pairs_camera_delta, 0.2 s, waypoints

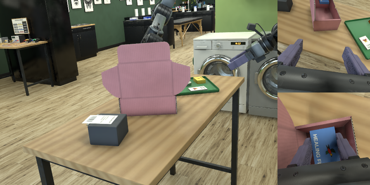R -25 -37 1243, -42 85 31, 9 -30 95, 57. L 378 -115 1096, -74 50 45, 36 -27 89, 94. Base. Camera 460, -9 -95 -30

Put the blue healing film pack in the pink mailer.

R: position x=+3 y=+28 z=+9 rotation rx=+0.0 ry=-0.1 rz=-0.1 grip=-8 | L: position x=+0 y=+0 z=+0 | base forward=+0 left=+0 turn_left=+0.0
